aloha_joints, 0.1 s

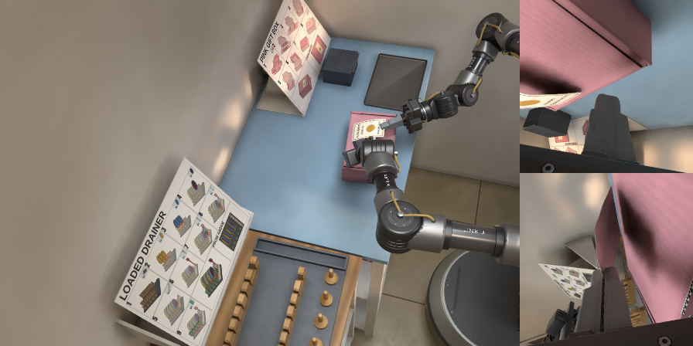R joints 58 57 -105 123 39 -27 -33, 556 -198 963, 85 51 -15, -16 -2 -99, 0. L joints 92 11 -96 86 -50 -11 108, 624 -56 980, 35 -49 -80, 81 58 0, 0. Torso joints 737. Base. Camera 440 916 2382, 27 -49 -83, -94 -30 -13
[1.599, 0.195, -1.670, 1.506, -0.868, -0.190, 1.883, 0.00, 1.016, 0.990, -1.837, 2.140, 0.677, -0.476, -0.570, 0.00, 0.737, 0.000, 0.000, 0.000]

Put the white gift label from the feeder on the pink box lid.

[1.600, 0.194, -1.669, 1.506, -0.868, -0.190, 1.884, 0.00, 1.000, 0.962, -1.833, 2.156, 0.703, -0.502, -0.609, 0.00, 0.737, 0.000, 0.000, 0.000]
